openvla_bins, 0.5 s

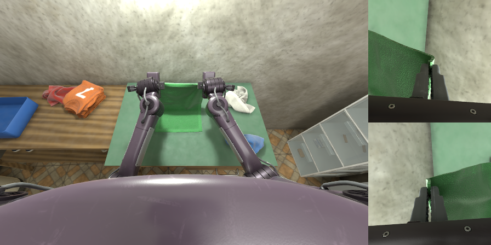R 105 -196 696, -1 -33 94, 1 94 33, 4. L -133 -195 695, -2 -34 94, 0 -94 -34, 4. Base. Head 0 60. Camera 730, 0 -50 -87

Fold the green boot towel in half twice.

128 118 160 126 128 128 0 128 119 160 125 129 127 5 128 128 128 128 128
